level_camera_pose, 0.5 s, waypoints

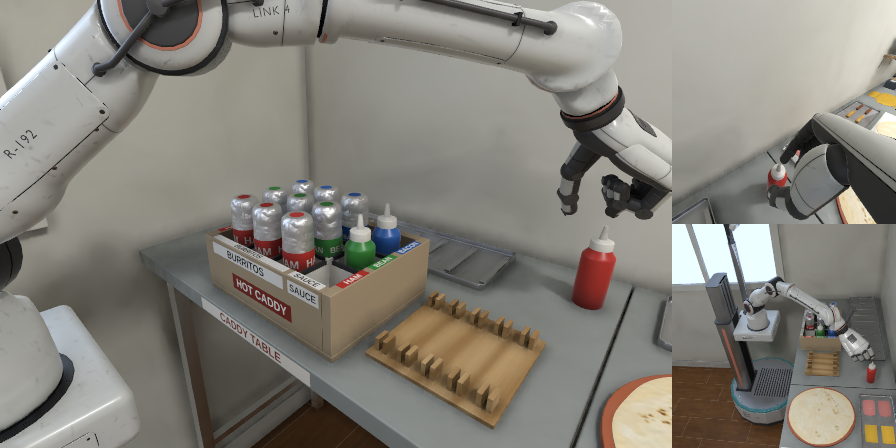R 408 197 576, 6 89 45, 99 1 -16, 24, tips 22 34 176, 22 99 178, 9 62 105, -14 57 94, -30 55 84. Base. Camera 1263, 0 36 93, 100 1 0
R602549394506589545599501484024t500500500i500500500m500500500r500500500l500500500 B500500500

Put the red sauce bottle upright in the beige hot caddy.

R611553395512587548597500477024r500500499l500501500
